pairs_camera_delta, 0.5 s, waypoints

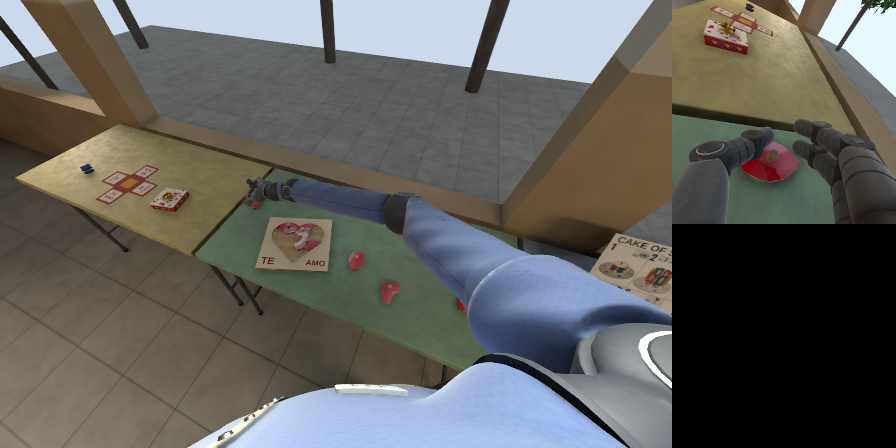R -399 -152 1170, -63 -10 77, 47 -84 27, 24, tips 0 -24 177, 15 22 178, -15 22 178. Base. Head -10 50. Camera 881, 0 -64 -77

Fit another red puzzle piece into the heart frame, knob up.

position x=+3 y=+28 z=+29 rotation rx=+0.3 ry=+0.7 rz=+0.9 grip=-9 thumb thumb_x=+0 thumb_y=+5 thumb_z=+0 index index_x=+0 index_y=-4 index_z=+0 middle middle_x=+0 middle_y=-6 middle_z=+0 | base forward=+0 left=+0 turn_left=+0.0
